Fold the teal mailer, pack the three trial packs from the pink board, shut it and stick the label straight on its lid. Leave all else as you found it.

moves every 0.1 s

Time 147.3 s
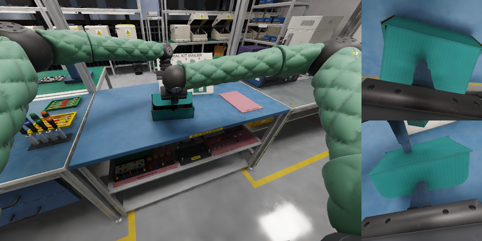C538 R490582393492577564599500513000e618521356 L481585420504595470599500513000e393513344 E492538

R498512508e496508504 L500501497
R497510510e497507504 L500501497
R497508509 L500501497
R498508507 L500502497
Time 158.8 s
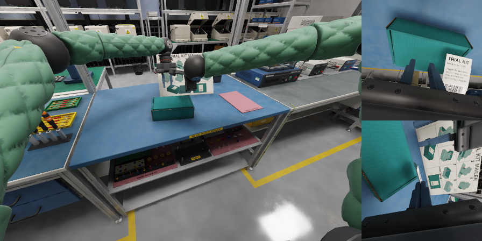C538 R508569415491564577492423563000e631504341 L481577426506591458599499512030e402515347 E492538

R453503492e455496526
R453503492e455498525
R457502493e457499522
R473500495
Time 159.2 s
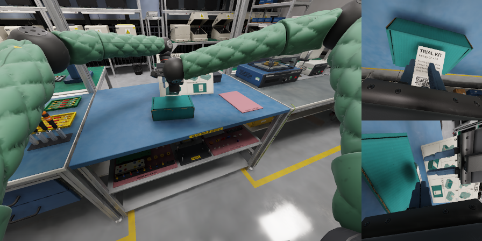C538 R487571412491564576492423563000e613500350 L481577426506591458599499512030e402515347 E492538

hold
hold
hold
R499499499
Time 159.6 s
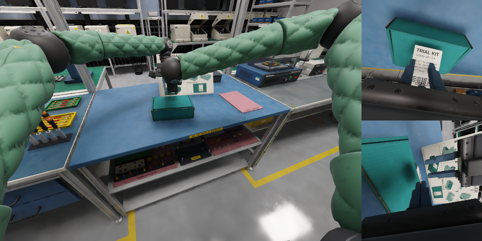C538 R487571412491564576492423563000e611500351 L481577426506591458599499512030e402515347 E492538

hold
R499501499
R501504500499500500500
R501506500 L501498498
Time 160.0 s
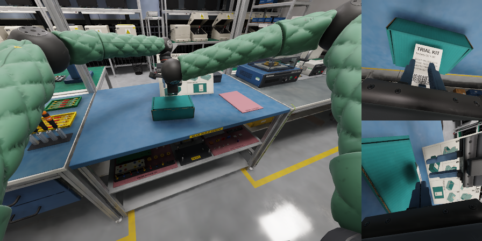C538 R487572412491565576492424564000e612501352 L481577426506591458599499512030e402515347 E492538

R500508499 L501498498500500501500
R500510496
R500512491 L500498499
R500514487 L504506496
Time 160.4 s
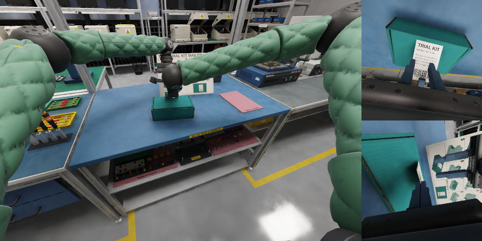C538 R487577411491565576492424564000e612503353 L482577426505591458599500512030e403515347 E492538

R500517486 L512521491
R501519487e496511507 L512527490e509519508
R501519489 L507523495e508515506
R500516492 L501515497
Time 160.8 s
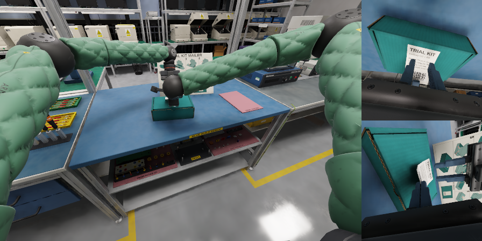C538 R488586405491565576492424564000e611507354 L486588424505591458599500512030e403519349 E492538

R500515494 L499514498
R500511495 L499511498
R499505497
hold
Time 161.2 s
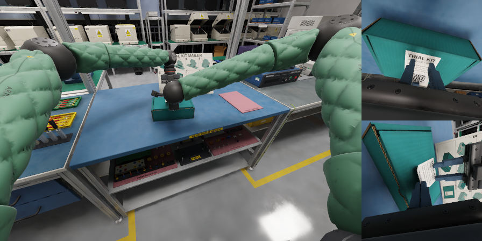C538 R488589405491563577493423563000e611509356 L486592423505591458599500512030e403521349 E492538

hold
hold
hold
hold
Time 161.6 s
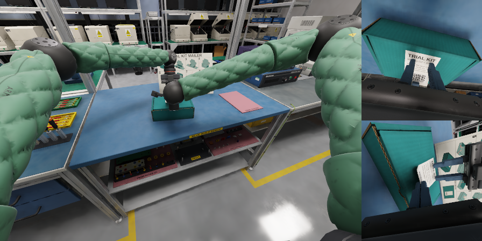C538 R488589405491563577493422562000e610510356 L486592424505591458599500512030e403522350 E492538

L500497499
L500497498
hold
hold
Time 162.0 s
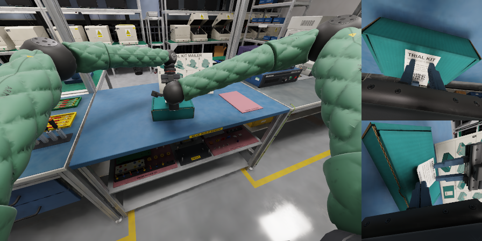C538 R488589405491563577493422562000e610510356 L486591423505591458599500512030e403521350 E492538

hold
L498504500
R499503498498500499512 L498509501
L498508500
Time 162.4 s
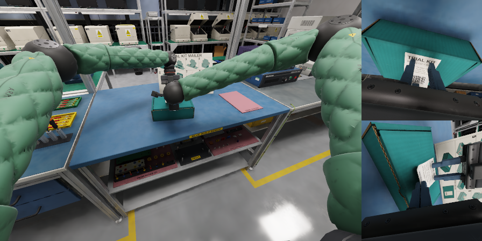C538 R488589405491563577492422562004e610510356 L486593424505591458599500512030e403523350 E492538

hold
hold
R499498498
R500493491
